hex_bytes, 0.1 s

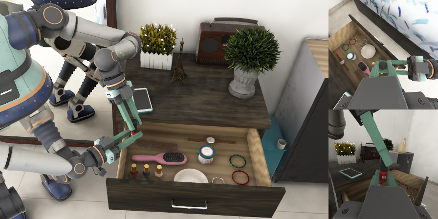R -51 811 754, 74 -1 67, 67 0 -74, 20. L -54 765 747, 40 85 -34, -65 1 -76, 21. Camera 1572, 4 68 73, 100 -5 0

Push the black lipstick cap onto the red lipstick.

800800800800800800E098017FD7FA800800800D5E
